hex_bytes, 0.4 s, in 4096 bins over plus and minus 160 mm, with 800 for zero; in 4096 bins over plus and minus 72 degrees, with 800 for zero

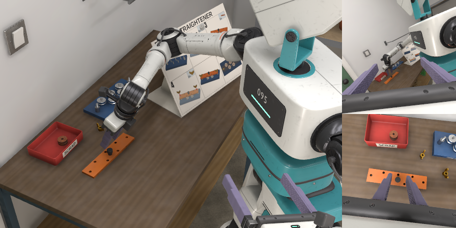R -200 1084 1193, -36 90 23, 54 0 84, 42. L 185 753 700, -27 7 96, 94 23 25, 128. Base. Camera 1157, 0 63 78, 100 0 0

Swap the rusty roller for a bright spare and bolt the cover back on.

7DB7E082C7FB802801B20800800800800800800000800800800
